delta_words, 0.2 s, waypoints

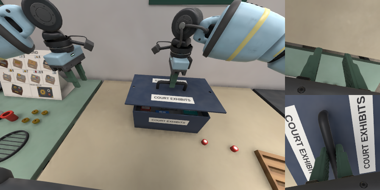R 128 245 336, 0 100 0, 12 0 99, 13. L -254 223 323, 0 100 0, -11 0 -99, 38. Base. Head 6 43. Camera 1304, 0 68 73, 100 0 0

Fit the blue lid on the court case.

R left 5 down 6 ccw 1 close 7 L right 0 B500500500 E500500
